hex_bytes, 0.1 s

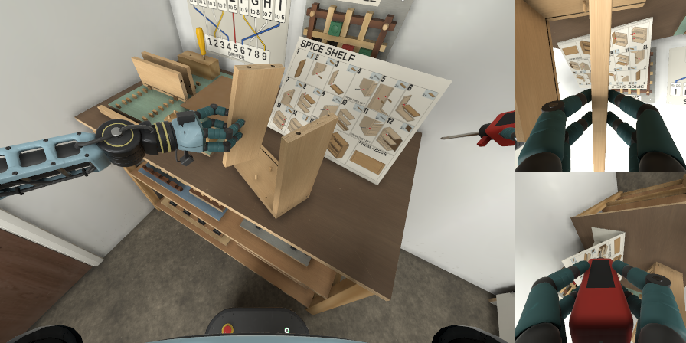R 401 197 236, 0 77 64, -64 49 -59, 29, tips 19 -22 129, 19 24 130, -19 26 130, -19 -25 130. L -50 305 369, 87 19 46, -46 -8 89, 10, tips 18 13 130, 19 -13 131, -19 -13 131, -19 13 131. Base. Head 0 52. Camera 517, 0 79 62, 100 0 0

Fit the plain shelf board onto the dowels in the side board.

8047FE801800800800DEC80080080080080080080080080080080080086A7A88587D47887C2FEE800800800800800800800800800800800800800800800800800
